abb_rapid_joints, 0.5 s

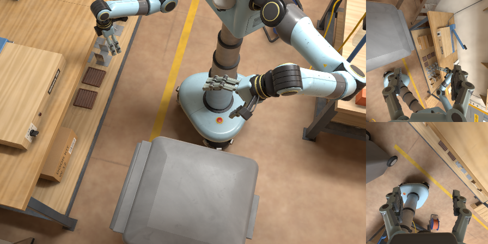R joints 30 0 86 0 -115 0, 516 -241 939, 0 0 -100, 0 -100 0, 104. L joints 37 94 103 120 -83 -131, 413 443 1402, 53 -45 -72, 29 -70 65, 104. Torso joints 544. Camera 759 811 2370, -21 -34 -92, -86 51 0
T_ROB_R: MoveAbsJ [29.6,0.0,86.2,0.0,-115.1,0.0], vmax, fine, tool0;
T_ROB_R: g_MoveTo 104.0;
T_ROB_L: MoveAbsJ [36.8,94.0,102.6,119.8,-83.3,-131.2], vmax, fine, tool0;
T_ROB_L: g_MoveTo 104.0;
Set_torso [543.9];

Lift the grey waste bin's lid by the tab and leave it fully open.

T_ROB_R: MoveAbsJ [29.6,0.0,86.3,0.0,-115.1,0.0], vmax, fine, tool0;
T_ROB_L: MoveAbsJ [11.4,81.6,74.4,134.7,-71.1,-146.5], vmax, fine, tool0;
